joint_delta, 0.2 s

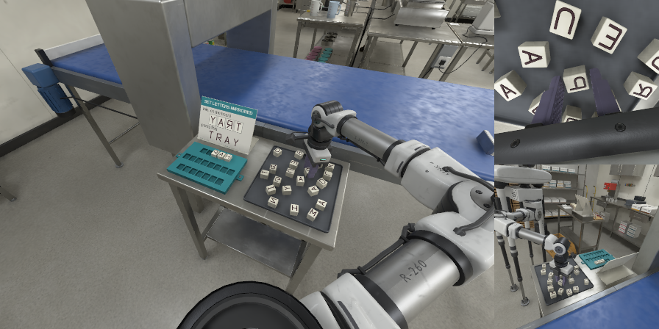R joints 68 99 -98 94 -82 81 -73, 747 -198 27, 1 0 -100, 99 14 1, 33. Torso joints 606. Base. Head 2 46. Camera 251 2 559, 70 2 -72, 3 -100 0

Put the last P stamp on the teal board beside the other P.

R500500500500500500495467 B500500500
